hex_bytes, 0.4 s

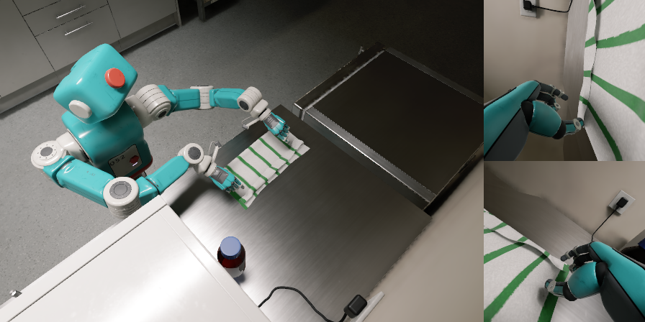R -20 859 496, 45 88 13, 69 -25 -68, 20, tips 9 10 82, 10 52 83, 4 29 49, -7 27 44, -15 26 39. L 127 857 660, 58 81 -2, -41 32 85, 20, tips 10 -10 82, 10 -52 82, 4 -29 49, -7 -26 43, -15 -26 39. Camera 1798, -1 83 56, 100 1 0

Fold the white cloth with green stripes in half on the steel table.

76D8D98CA6D67F37D29FF80080080080080080080080080080080080080080080080C76C91B89A80E7D7A37800800800800800800800800800800800800800800800
